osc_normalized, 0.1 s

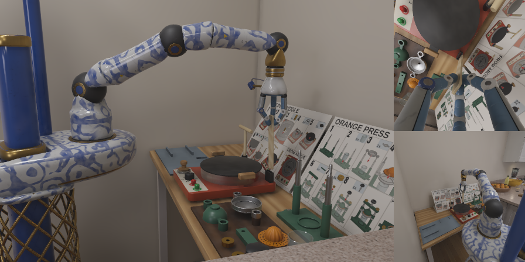R 525 -404 249, 0 0 -100, 93 -37 0, 2, tips 0 -12 146, 7 4 144, -7 4 144. Base. Camera -349 -1110 462, 60 77 -22, 79 -62 0

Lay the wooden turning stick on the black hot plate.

[0.008, -0.003, -0.010, 0.008, 0.029, 0.000, 1.00, 0.000, 0.000, 0.000, 0.000, 0.000, 0.000, 0.000, 0.000, 0.000, 0.000, 0.000, 0.000]
